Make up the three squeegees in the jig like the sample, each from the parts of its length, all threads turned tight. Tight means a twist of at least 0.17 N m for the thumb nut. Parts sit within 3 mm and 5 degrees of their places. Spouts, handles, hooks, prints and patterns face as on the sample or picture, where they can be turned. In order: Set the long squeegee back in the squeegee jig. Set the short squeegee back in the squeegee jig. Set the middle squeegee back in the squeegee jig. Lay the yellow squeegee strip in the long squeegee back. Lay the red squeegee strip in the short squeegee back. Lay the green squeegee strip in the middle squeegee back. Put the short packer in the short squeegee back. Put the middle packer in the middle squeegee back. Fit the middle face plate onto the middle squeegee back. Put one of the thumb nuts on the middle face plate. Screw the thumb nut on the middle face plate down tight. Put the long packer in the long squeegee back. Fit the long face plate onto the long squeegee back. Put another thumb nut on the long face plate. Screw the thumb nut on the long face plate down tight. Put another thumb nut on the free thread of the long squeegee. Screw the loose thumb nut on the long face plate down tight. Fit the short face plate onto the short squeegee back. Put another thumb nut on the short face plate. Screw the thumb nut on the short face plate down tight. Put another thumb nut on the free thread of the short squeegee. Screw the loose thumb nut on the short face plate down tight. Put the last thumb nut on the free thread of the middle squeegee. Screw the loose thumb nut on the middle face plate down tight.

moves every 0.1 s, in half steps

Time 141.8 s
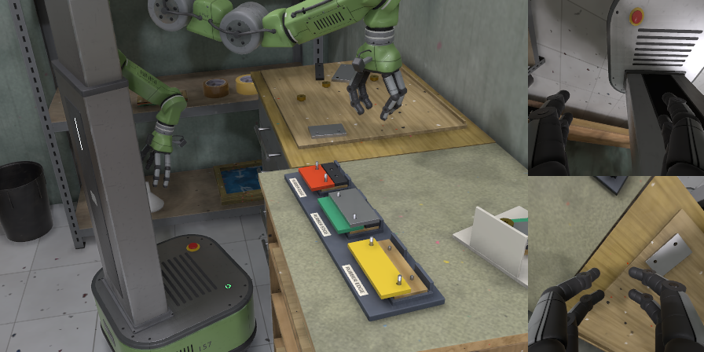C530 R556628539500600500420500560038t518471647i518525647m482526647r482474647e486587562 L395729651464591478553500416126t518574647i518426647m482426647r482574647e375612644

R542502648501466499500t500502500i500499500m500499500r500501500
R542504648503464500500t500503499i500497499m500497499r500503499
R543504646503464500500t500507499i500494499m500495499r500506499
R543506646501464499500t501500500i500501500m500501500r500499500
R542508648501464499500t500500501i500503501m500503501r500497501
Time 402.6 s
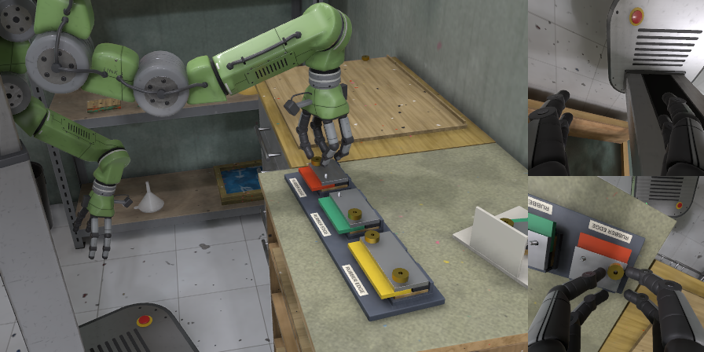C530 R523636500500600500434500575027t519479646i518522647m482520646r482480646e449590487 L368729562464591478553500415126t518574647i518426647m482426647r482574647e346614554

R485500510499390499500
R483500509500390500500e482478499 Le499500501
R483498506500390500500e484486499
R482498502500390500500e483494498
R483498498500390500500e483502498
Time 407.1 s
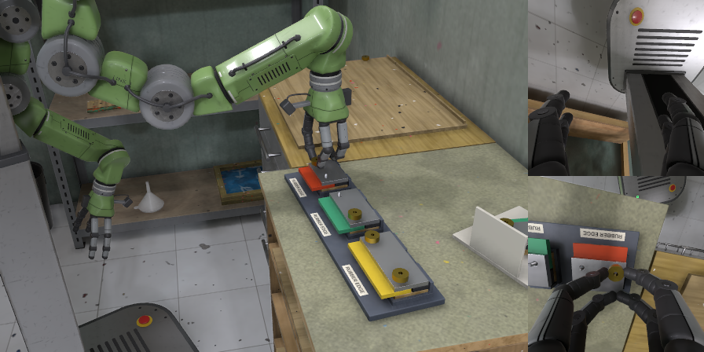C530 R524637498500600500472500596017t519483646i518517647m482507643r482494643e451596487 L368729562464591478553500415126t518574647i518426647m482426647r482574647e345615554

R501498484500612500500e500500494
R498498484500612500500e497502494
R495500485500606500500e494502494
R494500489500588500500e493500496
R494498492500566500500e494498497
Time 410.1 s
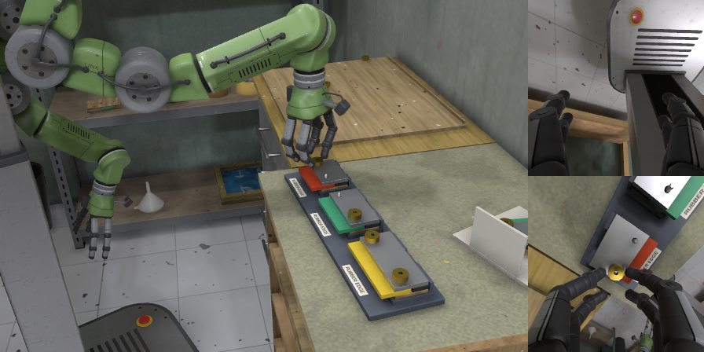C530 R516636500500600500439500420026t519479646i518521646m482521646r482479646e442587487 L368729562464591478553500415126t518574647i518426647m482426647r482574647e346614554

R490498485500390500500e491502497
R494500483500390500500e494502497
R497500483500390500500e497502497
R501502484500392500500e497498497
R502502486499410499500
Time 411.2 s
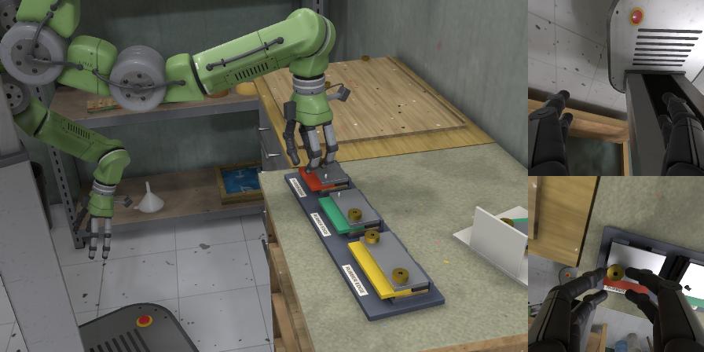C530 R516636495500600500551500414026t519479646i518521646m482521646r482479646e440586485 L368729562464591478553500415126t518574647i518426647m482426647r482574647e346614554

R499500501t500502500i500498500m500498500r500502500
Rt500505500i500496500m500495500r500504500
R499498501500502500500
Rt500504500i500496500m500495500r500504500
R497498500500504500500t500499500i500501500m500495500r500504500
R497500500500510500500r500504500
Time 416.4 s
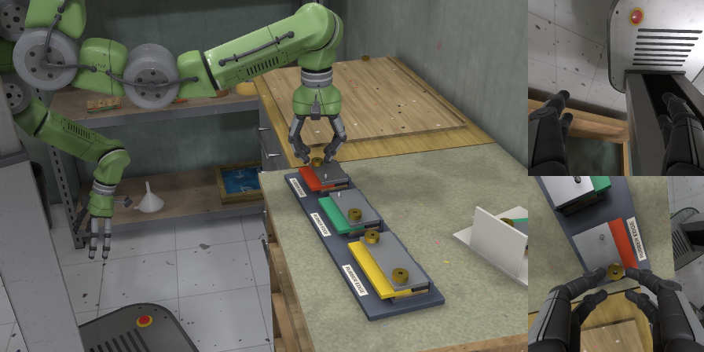C530 R519636501500600500400500498026t519479647i518521647m482521647r482479647e445586487 L368729562464591478553500415126t518574647i518426647m482426647r482574647e346614554

R482500496500386500500e483504498
R481498493500386500500e483504495
R484498490500386500500e484504496
R487500488500386500500e487506496
R490500485500386500500e490504496
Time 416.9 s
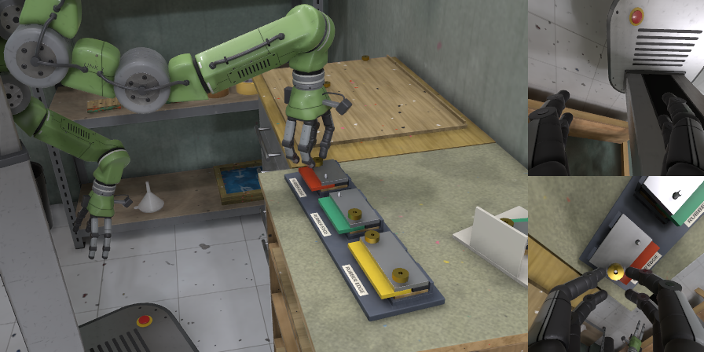C530 R516636499500600500449500414026t519479647i518521647m482521647r482479647e441588486 L368729562464591478553500415126t518574647i518426647m482426647r482574647e346614554

R494500483500386500500e493502496
R497502483500390500500e494502497
R498502487500408500500e497502497
R498502490500432500500e499500499
R500502494500462500500
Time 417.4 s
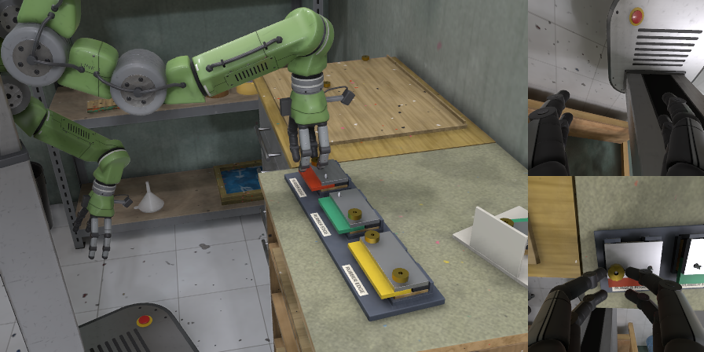C530 R515637496500600500526500403026t519479647i518521647m482521647r482479647e440588486 L368729562464591478553500415126t518574647i518426647m482426647r482574647e346614554

hold
hold
hold
Rt500505500i500495500m500495500r500505500
R500496500500502500500
R500496500500504500500t500505500i500495500m500494500r500505500
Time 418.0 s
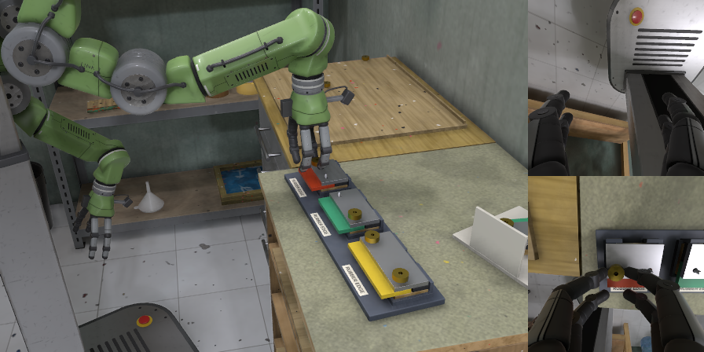C530 R515637496500600500528500404021t519482647i518519647m482517647r482483647e440588486 L368729562464591478553500415126t518574647i518426647m482426647r482574647e346614554

R499498501500510500500t500501500i500500499m500494500r500505500
R497498503500524500500t500503499i500496498m500497499r500503499
R497498506500540500500t500507497i500490496m500494497r500507497
R499498510500566500500t500510496i500485495m500490495r500510495
R500500514500588500500i500487496m500492496
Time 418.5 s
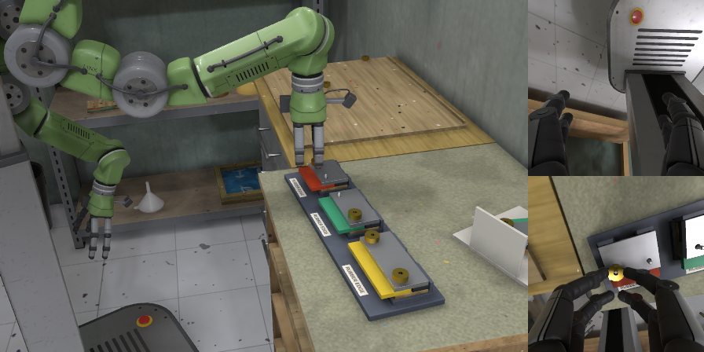C530 R515636497500600500490500400018t519483647i518517646m482508644r482492643e441589486 L368729562464591478553500415126t518574647i518426647m482426647r482574647e346614554

R503500514499598499500t500508497i500490497m500496499r500504499
R506498514500600500500i500489497m500498500r500502500
R507498513500602500500t500509497i500487496m500497499r500503499
R510500510500602500500t500510496i500486495m500496498r500504498
R512500508500602500500
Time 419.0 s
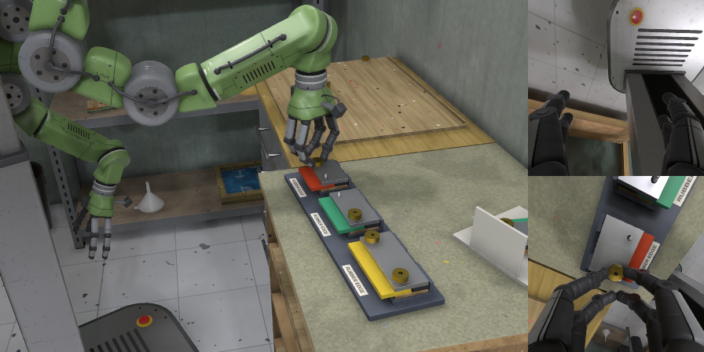C530 R517637501500600500416500446017t518484646i518517646m482506643r482493643e444594487 L368729562464591478553500415126t518574647i518426647m482426647r482574647e346614554

R513500507501600499500
R513498504501600499500
R513498501500598500500e514506502
R511500500500582500500e513498501
R507500498500560500500t500507498i500491497m500501501r500499501e507494501
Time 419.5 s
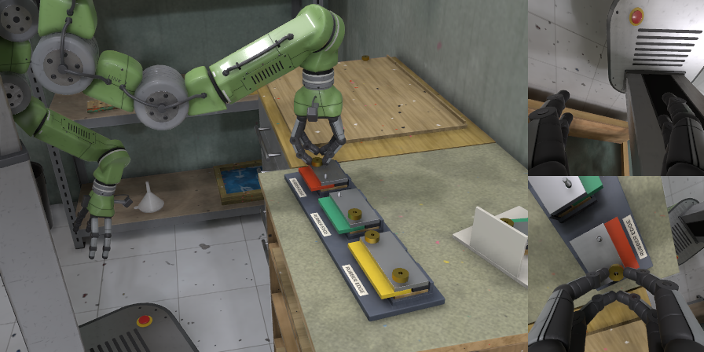C530 R521637501500600500403500524017t518484646i518517646m482506643r482493643e448597488 L368729562464591478553500415126t518574647i518426647m482426647r482574647e346614554

R503498500500532500500i500489497m500499500r500501500
R500498500500512500500i500491497m500501500r500499500
Rt500506497i500492497m500501500r500499500
Rt500507497i500491497m500500499r500500499
R500500500500502500500t500510496i500486495m500495498r500505498
R500498500500512500500t500517493i500477490m500486493r500514493
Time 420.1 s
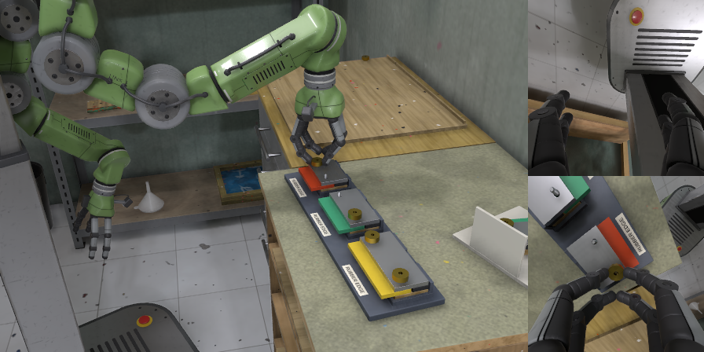C530 R521637501500600500406500534017t518484646i518517646m482506643r482493643e449596488 L368729562464591478553500415126t518574647i518426647m482426647r482574647e346614554

R501498499500524500500t501521490i499471486m500481490r500519490
R506498497500542500500t501519491i499474488m500485492r500515492
R507498496500558500500t501521490i499471486m500483490r500517491e506500500
R507498493500568500500t500519491i499473487m500485492r500515492e504500498
R505498491500572500500t500512495i499482493m500493497r500507497e504500498
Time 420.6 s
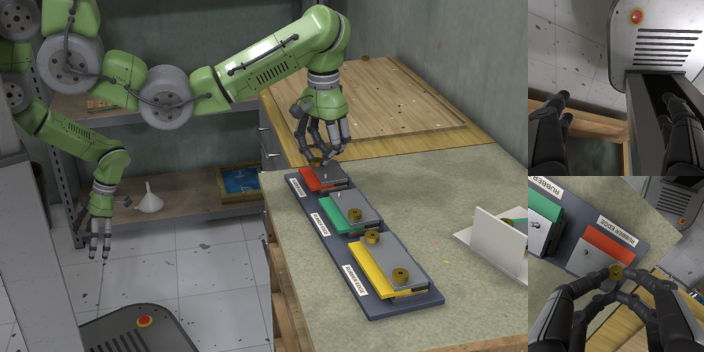C530 R523637500500600500431500572016t518484646i518517646m482505642r482494642e450597488 L368729562464591478553500415126t518574647i518426647m482426647r482574647e346614554

R505498491500574500500t500513494i499481492m500492496r500508496e504500498
R504498490500570500500t501516493i499477490m500489494r500511494e504500498
R503498491499558499500t501519492i499474488m500485492r500515492e501502499
R500498494499544499500t501521490i499471485m500482490r500518490e499500499
R500498497500524500500t501523489i499468483m500480488r500520488
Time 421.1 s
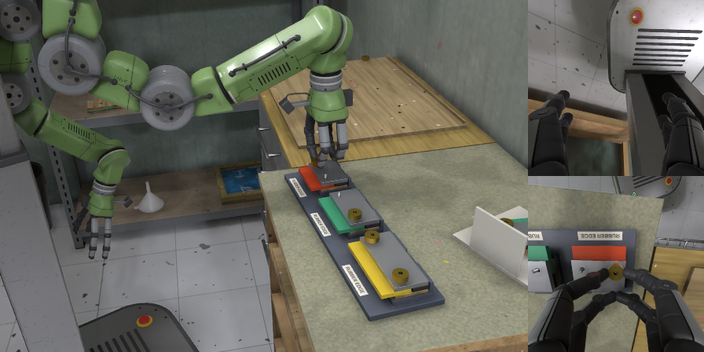C530 R524637498500600500474500597016t518484646i518517646m482505642r482495642e451597487 L368729562464591478553500415126t518574647i518426647m482426647r482574647e346614554

Rt501524488i499467482m500478487r500521487
R497498500500502500500i499467482
Ri499467482m500479487
R499498501500502500500i499467482
R499498499500510500500i498467482
R499498499500516500500i498467482
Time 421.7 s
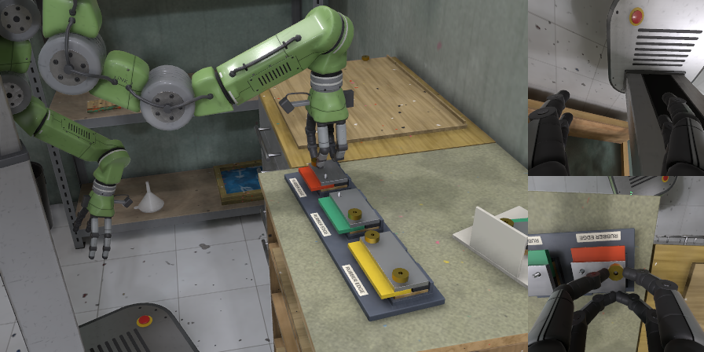C530 R524637498500600500479500598016t518484646i518517646m482505642r482495642e451597487 L368729562464591478553500415126t518574647i518426647m482426647r482574647e346614554

R499498499500516500500i498467482r500521488
R499498499500512500500i498467482
R499498499500508500500i498467482
Ri498467482
Ri498467482
Ri498467482
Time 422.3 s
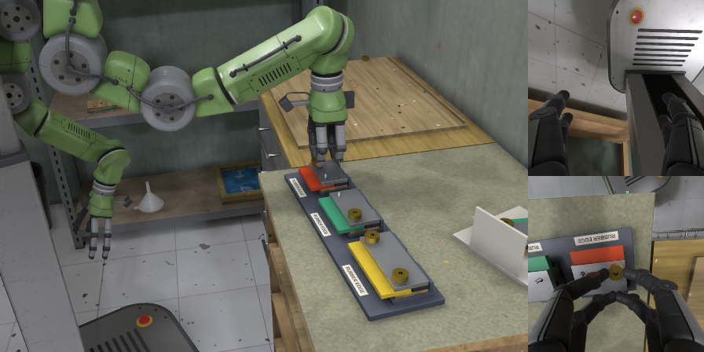C530 R524637497500600500485500599016t518484646i518517646m482505642r482495642e451597487 L368729562464591478553500415126t518574647i518426647m482426647r482574647e346614554

R499498501500504500500i498467482
R499498499500514500500i498467482
R498498496500524500500i497467483e499498499
R498498496500524500500i497467483
R499498499500518500500i497467482e496494499 Le501500501
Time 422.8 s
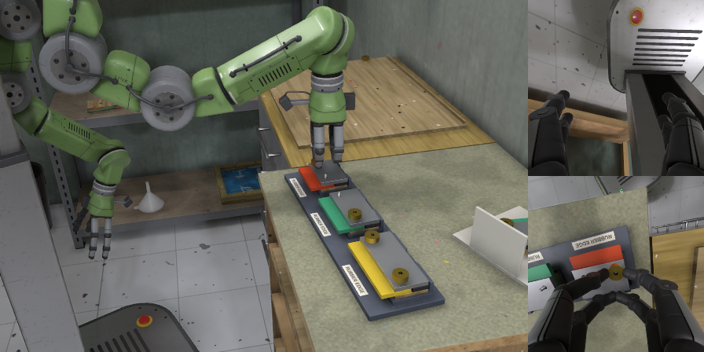C530 R524637497500600500499500600016t518484646i518517646m482505642r482495642e451597487 L368729562464591478553500415126t518574647i518426647m482426647r482574647e346614554

R499498499500510500500i497467482
Ri497467483
Ri497467483
Ri497467482
R499498501500504500500i497467483
R499498499500510500500i497467483
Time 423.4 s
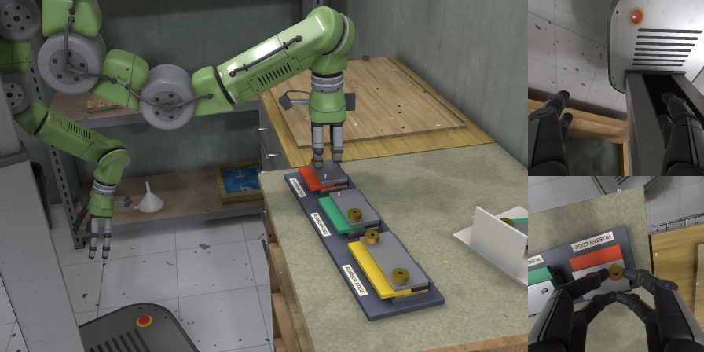C530 R524637497500600500502500600016t517484646i518516646m482505642r482495642e451596487 L368729562464591478553500415126t518574647i518426647m482426647r482574647e346614554

R499498499500516500500i496467483
R499498499500516500500i496467483
R499498499501514499500i496467483
Ri496467483
Ri496467483
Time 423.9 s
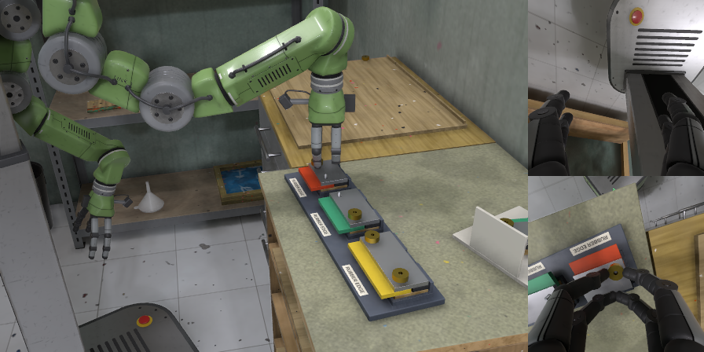C530 R524637496500600501511499599017t517484646i518517646m482505642r482495642e451597487 L368729562464591478553500415126t518574647i518426647m482426647r482574647e346614554

Ri496467482
Ri496467482
Rt501518492i497474488m500484491r500516491
Rt501506498i499491497m500494498r500506498
Rt500499500i500501500m500501500r500499500
Rt500499500i500501500m500501500r500499500
Rt500499500i500502500m500501500r500498500
Rt500498500i500502500m500502500r500498500
Rt500495500i500505500m500508501r500492501
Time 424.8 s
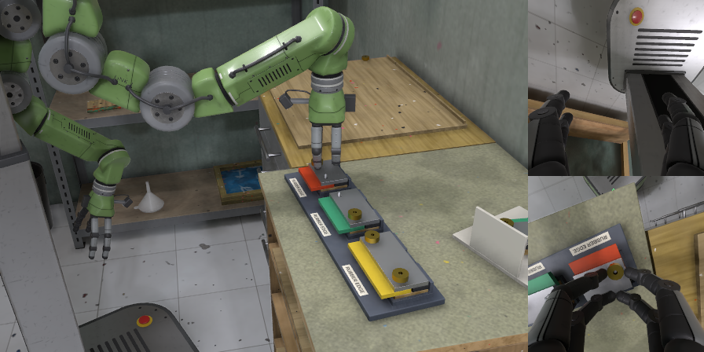C530 R524637496500600501512499599023t517480647i518520647m482508643r482491643e451597487 L368729562464591478553500415126t518574647i518426647m482426647r482574647e346614554

Rt501494500m500512502r500489502
Rt501496500i500503500m500512503r500489503
Rt501500500m500509502r500491502
Rm500506502
R497494500r500497501
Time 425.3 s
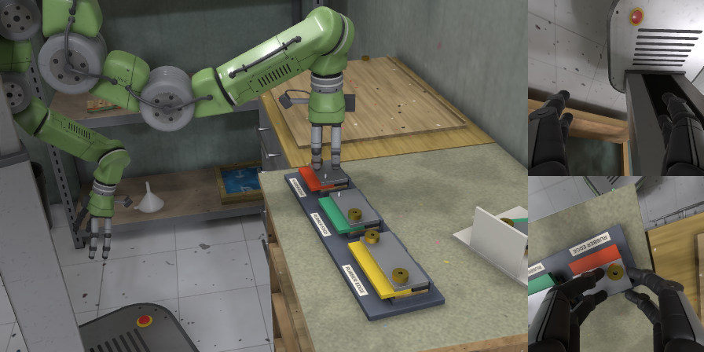C530 R524637496500600501512499599030t518477647i518523647m482521646r482479646e451597487 L368729562464591478553500415126t518574647i518426647m482426647r482574647e346614554

R497488500r500498501
R497480500
R499476499
R500476500e501476501 Le500502500
R499482501e500480500
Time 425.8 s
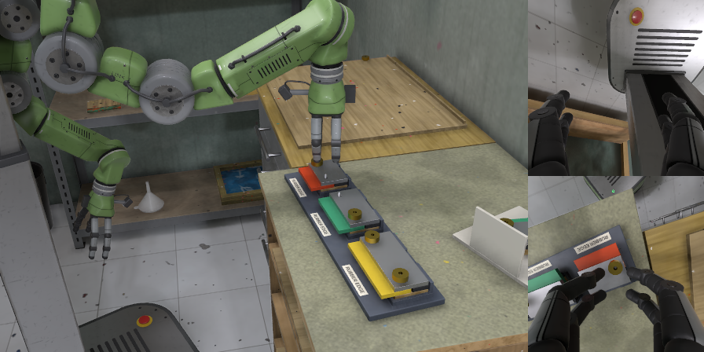C530 R524632496500600501512499599030t518477647i518523647m482522647r482477647e451594487 L368729562464591478553500415126t518574647i518426647m482426647r482574647e346614554

R497490500e499486501 Le500502500
hold
hold
hold
R500494500t500498500i500501500m500502500r500498500
R500490500
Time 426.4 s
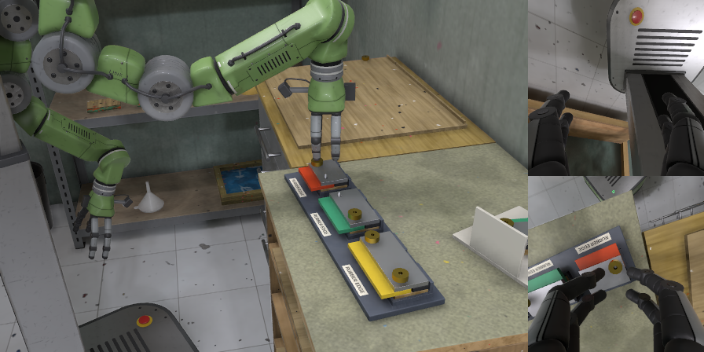C530 R524631496500600501512499599030t518477647i518523647m482523647r482477647e451592487 L368729562464591478553500415126t518574647i518426647m482426647r482574647e346614554

R497488500
R497490500e497484500 Le500502500
R497492500
hold
hold
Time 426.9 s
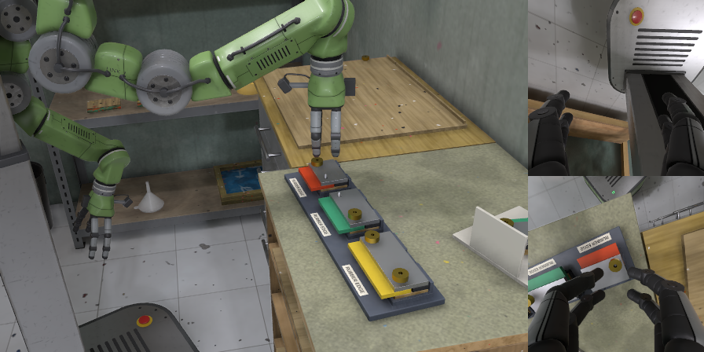C530 R524629496500600501512499599033t518475647i518524647m482524647r482475647e451589487 L368729562464591478553500415126t518574647i518426647m482426647r482574647e346614554

R500500500
hold
B504503500
B510509500
R499500501497500500500 B517517500
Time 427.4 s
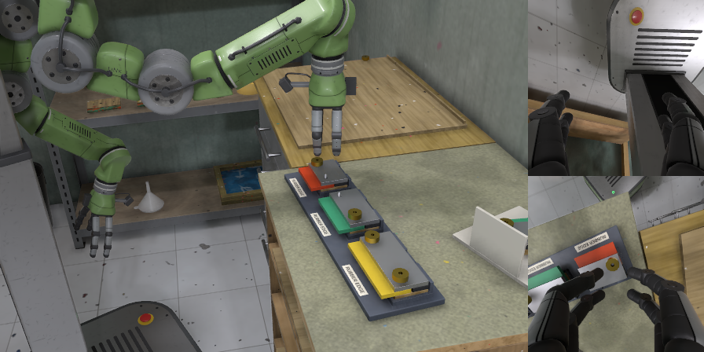C530 R525629497500600501512499599033t518475647i518524647m482524647r482475647e452589489 L369729564464591478553500415126t518574647i518426647m482426647r482574647e347614556

R500500508 B524524500
B531531499
B536536499
B541541499
B545544500
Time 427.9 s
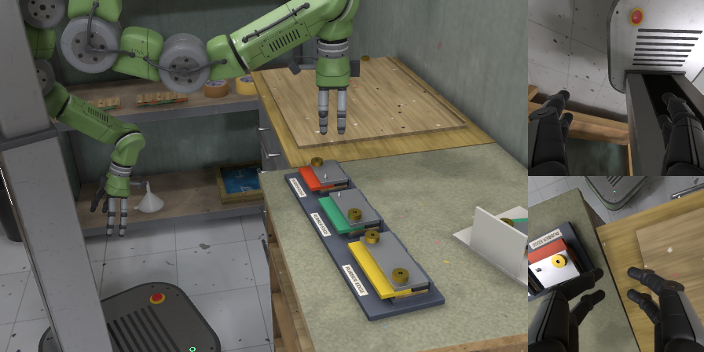C530 R530629524500600500512500599033t518475647i518524647m482524647r482475647e457589511 L375729590464591478553500415126t518574647i518426647m482426647r482574647e352614579

B548547500
B550549500
B551551499
B551550499
B550549499
